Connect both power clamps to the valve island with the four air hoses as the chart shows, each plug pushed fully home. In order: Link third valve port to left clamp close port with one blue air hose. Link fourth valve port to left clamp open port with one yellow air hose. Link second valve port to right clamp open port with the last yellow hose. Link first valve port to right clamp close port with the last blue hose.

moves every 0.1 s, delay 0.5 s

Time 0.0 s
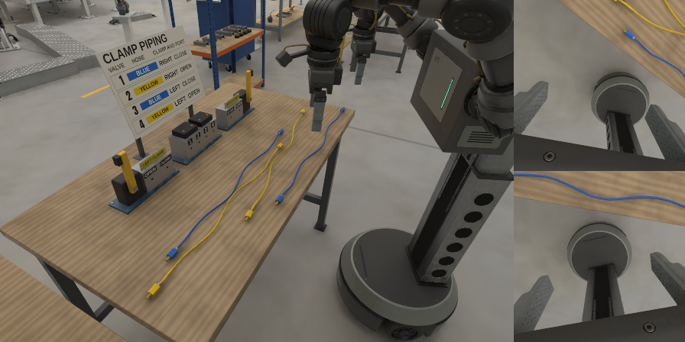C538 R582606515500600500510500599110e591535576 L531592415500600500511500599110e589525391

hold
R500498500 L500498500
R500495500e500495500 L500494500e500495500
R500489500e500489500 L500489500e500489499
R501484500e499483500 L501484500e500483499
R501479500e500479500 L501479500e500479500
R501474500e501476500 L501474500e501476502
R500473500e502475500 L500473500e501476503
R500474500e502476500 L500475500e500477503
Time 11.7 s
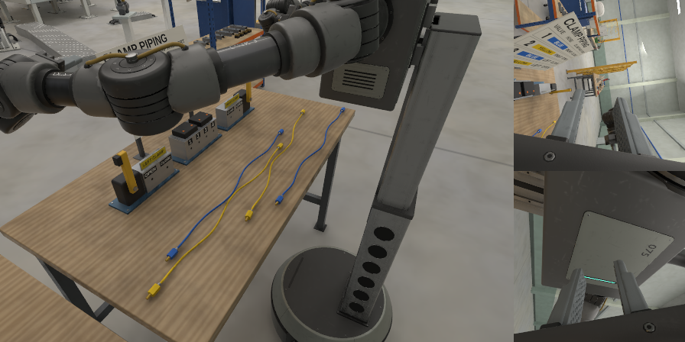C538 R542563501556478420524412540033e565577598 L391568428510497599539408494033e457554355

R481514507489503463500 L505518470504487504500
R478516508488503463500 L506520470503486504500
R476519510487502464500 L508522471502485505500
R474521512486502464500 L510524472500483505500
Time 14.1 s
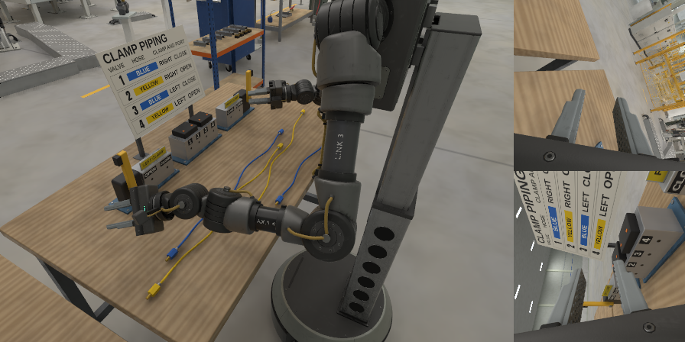C538 R486639536402519498518595525033e617626550 L407643379407538499472433569033e531621354

R535531515492519467500 L532525502501490471500
R544526513493518467500 L536520504502491471500
R549519510493516471500 L537515505502493474500
R549511505494514475500 L535510506502494476500
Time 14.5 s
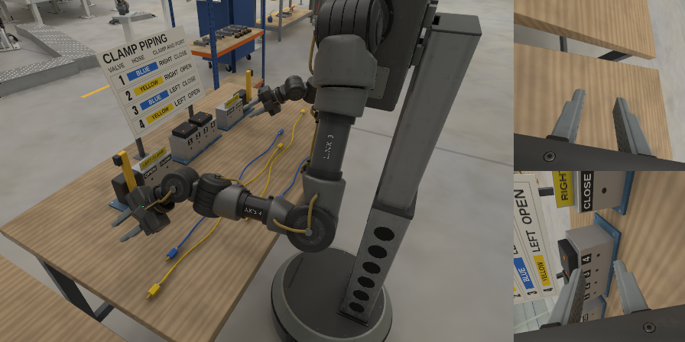C538 R487656542421561512561579498033e607629546 L412656379428568483438450561033e524624362

R545504501495512479500e498502483 L531506505502495480500
R538500499497510483500e499501490 L526503505502497484500
R530498499497508487500e501501493 L520502505502498488500
R522497499498505491500e501501497 L514501503502498491500
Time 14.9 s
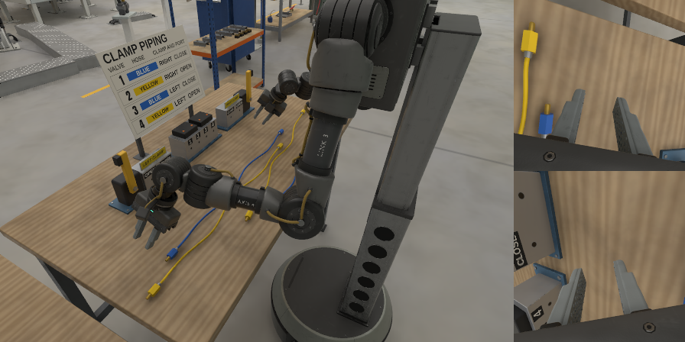C538 R503667547459589519585545472033e602632534 L426665381462590479417477551033e521629377

R512498499e501500499 L508500502501499495500
Re501500500 L503500500
hold
hold
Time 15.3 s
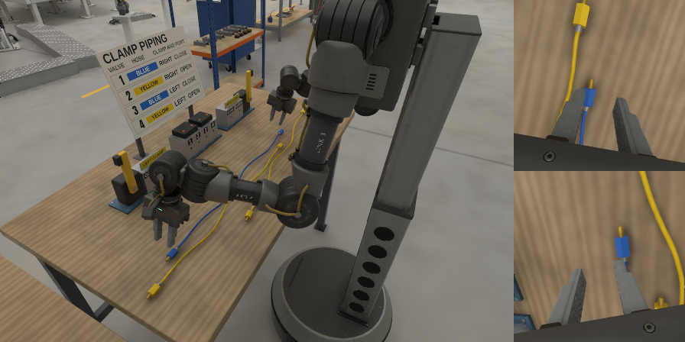C538 R519668547485597518588521457033e602633528 L437667383486597481411496546033e520631385

R500508501501501497500 L498509500500500500496
R500517501501501493500 L497518501
R499524502501501490500 L497524501
R499525501501501490500 L497524501
R500521501501500492500 L498520501
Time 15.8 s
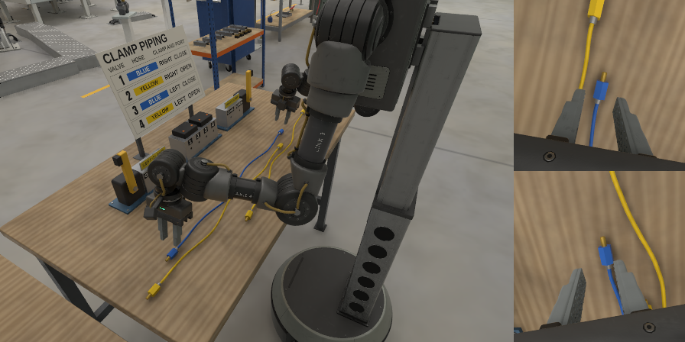C538 R522667547489598517588517455033e603633528 L439667384490598482411500546033e519631386

R502515500500500494500 L499515500500501500500
R502511500500500495500 L500512500
R502509500500500495500 L500511500
R501506501 L500507500
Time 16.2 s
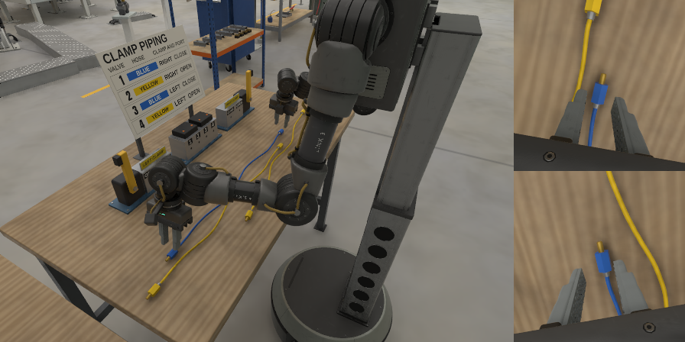C538 R522675548500598519588509454033e598633532 L438674384491598482411500546029e519631386

hold
R500500500
hold
hold
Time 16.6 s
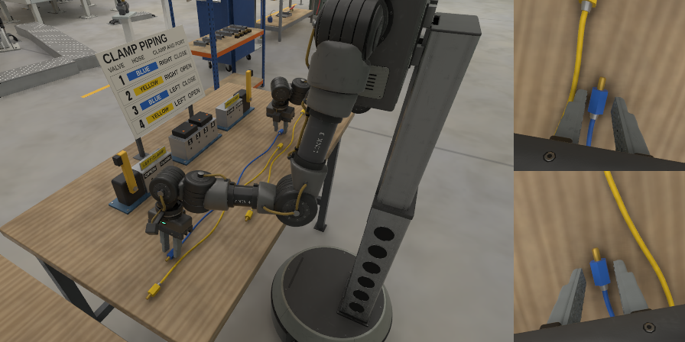C538 R523681548509598519589501454033e595633534 L437681384490598482411500546029e519631385

hold
R500500500500500500467 L500500501500500500471
hold
hold
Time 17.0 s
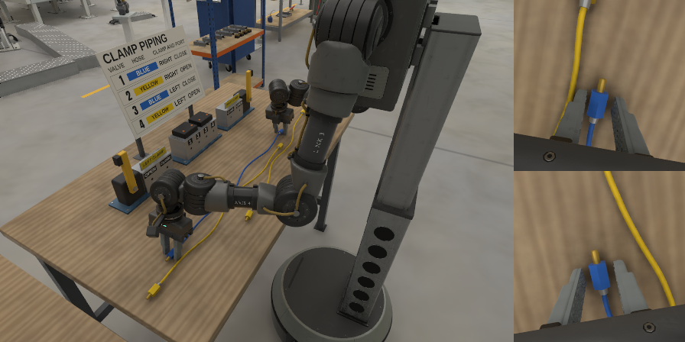C538 R523682548510598519589500454033e595633534 L437682384490598482411500546029e520631385

hold
hold
hold
R499495500 L500495500
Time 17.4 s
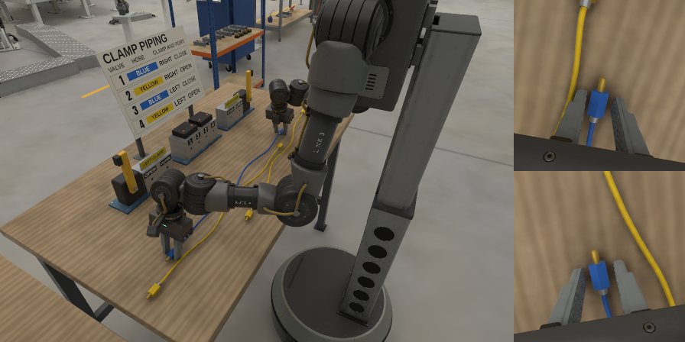C538 R523682548510598519589500454024e595633534 L437682384490598482411500546022e520631385

R498486500 L499486501
R495480500 L497480504
R490480499 L496480509
R490486499 L496486509
R493492499 L497493505
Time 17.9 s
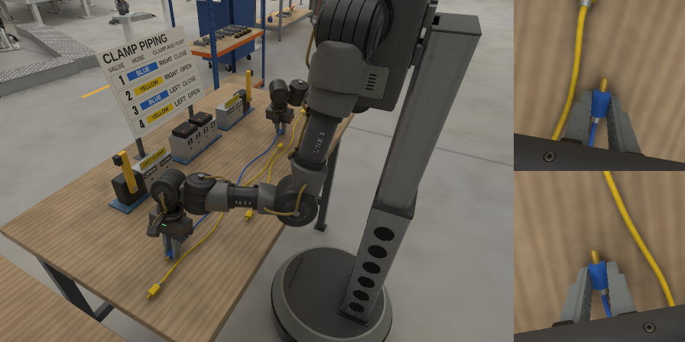C538 R523681548510598519589500454018e595633534 L437681384490598482411500546018e520631385

hold
hold
hold
hold
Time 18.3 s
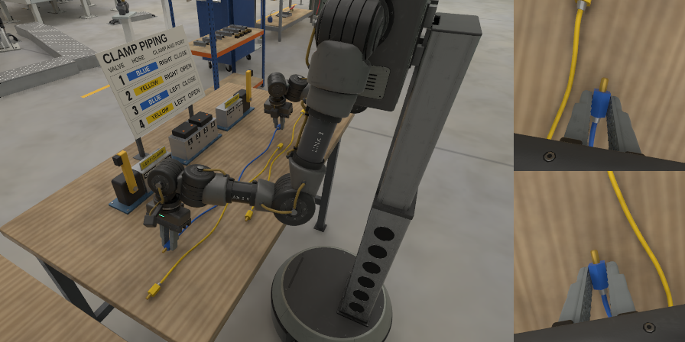C538 R520674548510598519589500454018e591632533 L436674387490598481411500546018e517630386

R496500500500496500500 L498499506500504500500
R490499499500492500500 L495498511500508500500
R484497498500487500500 L492497517500513500500
R480496497500484500500 L491497520500516500500
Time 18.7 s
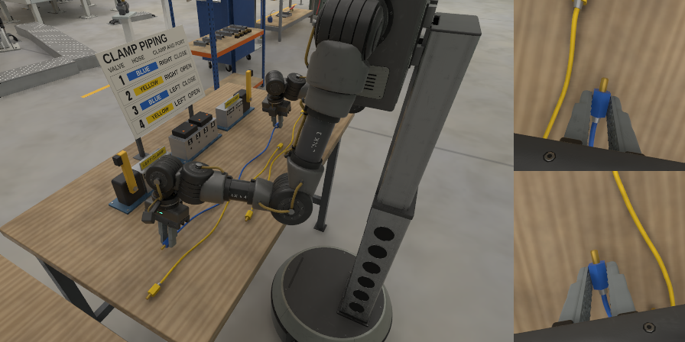C538 R519673547510598519589500454018e590632533 L435673387490598482411500546018e517630386

R478496495500482500500 L491497523500518500500
R477497494500482500500 L492496524500519500500
R477497492500482501500 L494496526500520500500
R477497491500482501500 L496497527501519500500
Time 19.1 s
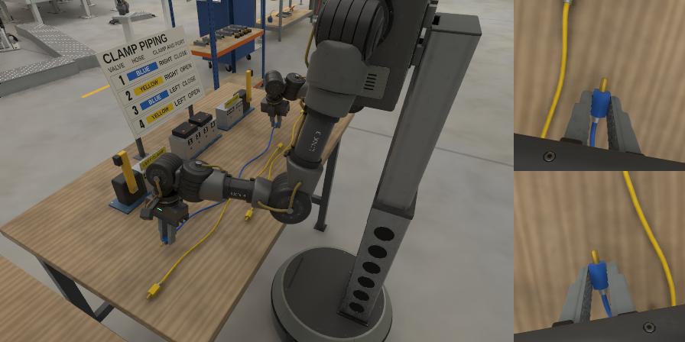C538 R516673547508598521593500464018e587632533 L434673391488598483417500555018e516630388

R477496488500481501500 L498497528501519500500
R477496486500481500500 L499497529500519500500
R476496484500482500500 L501497531500519500500
R476497482499482500500 L503497532500519500500
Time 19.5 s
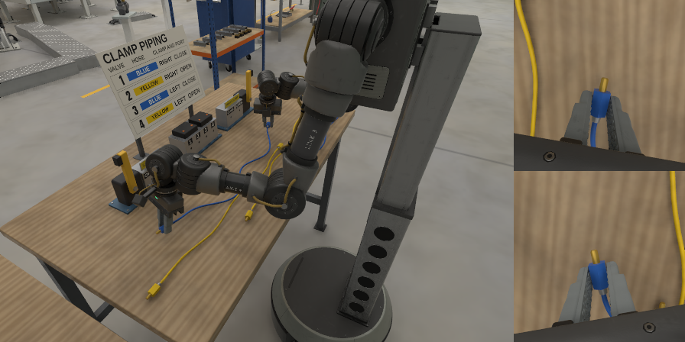C538 R506672545503597522599500489018e581631533 L430671401484598486435500576018e514630392

R476497478499481501500 L506497534501519500500
R477498476500481501500 L509497535501519500500
R477497474500481500500 L511497536500518500500
R477498472500482500500 L513498538500518500500
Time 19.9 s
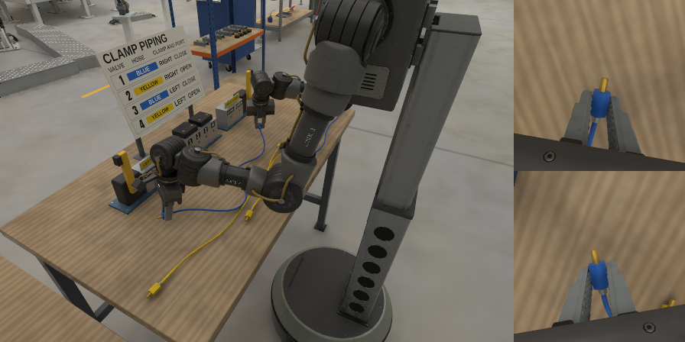C538 R497670539497597522599500516018e574630532 L429670413481598491458500591018e513630398

R476498470499482500500 L513498540500519500500
R476498470499482501500 L514499539500519500500
R475498471499481501500 L513499539500519500500
R475499474500482500500 L511499538501518500500
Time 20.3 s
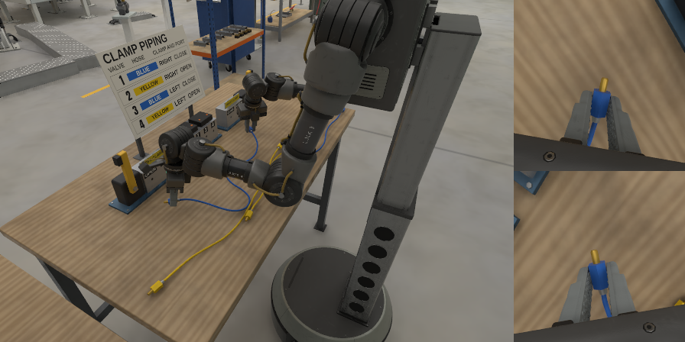C538 R487669529490597520591500542018e567628529 L433669428479598497484500599018e515631404

R474499477500483500500 L507500537501517500500
R472501481499483501500 L502501536500517500500
R469503492499484501500 L491503533500516500500
R466505502499485501500e468480507 L481505529500515499500
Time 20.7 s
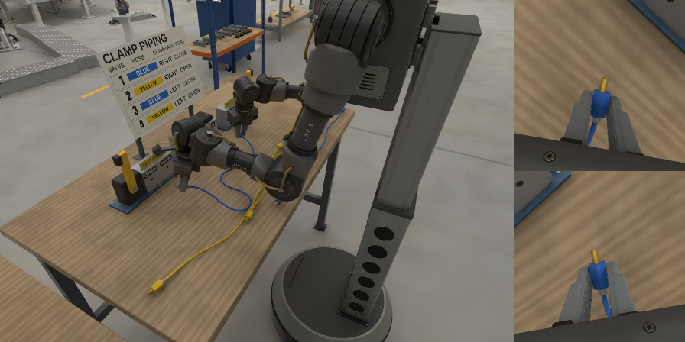C538 R477669517485597517577501564018e559626525 L438668444479598502511500599018e516631409

R469505509499489500500 L476506522501512499500
R476505511499492500500 L478505516501509500500
R487503508 L487503508
hold
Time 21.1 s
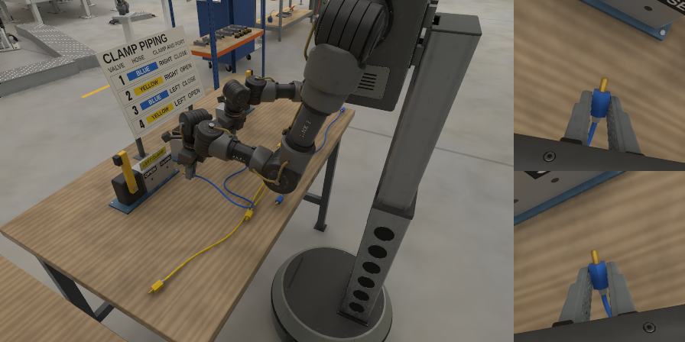C538 R465669509481597512559501581018e548620523 L438669459480598507535500594018e513629415

hold
hold
hold
hold
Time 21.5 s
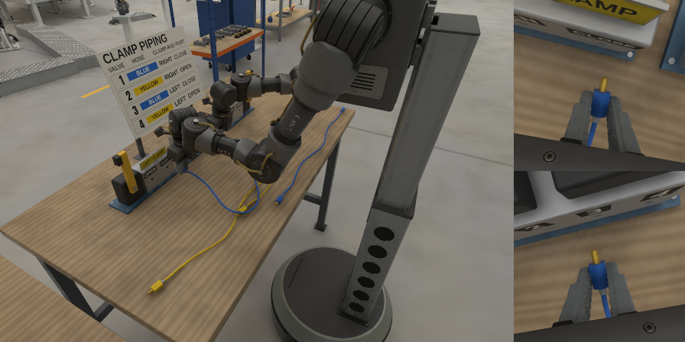C538 R455671513480598509548502588018e539614526 L429671466482598510547500588018e503626419

L499500501
R500500500500499500500
R500500500 L500500501
hold
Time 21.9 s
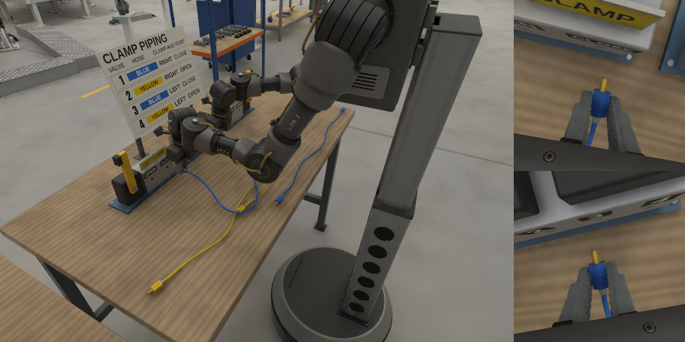C538 R455671513479597509548502588018e539614526 L430671466481598510547500588018e503626419

L500500500
hold
R499500503 L497500499
R498500508 L492500498499501500500
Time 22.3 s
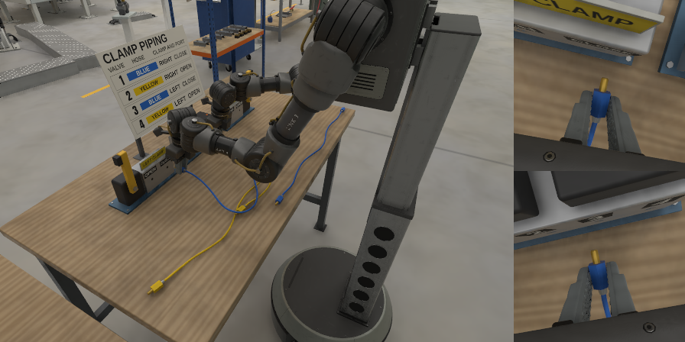C538 R455671513479597509547502588018e539613527 L430671466481598510547500588018e503625419

R496500512 L489500498
R494501512 L488500500
R494501509 L489500501e487493501
R494500505 L492500502
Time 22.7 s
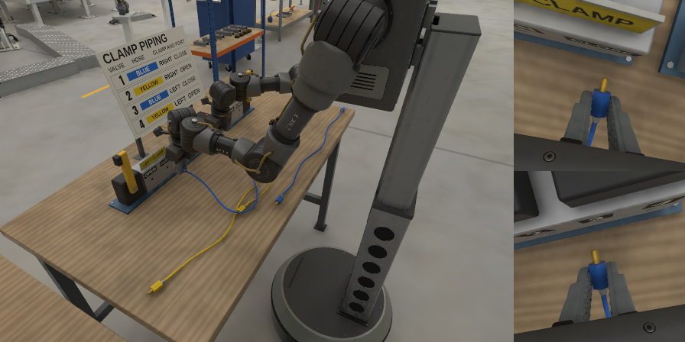C538 R455671513479597509547502588018e539613527 L429671466481598510547500588018e503625419

R494499503 L494499502
R495499502 L496499503
R495500503 L495499503
R494499503 L494499504
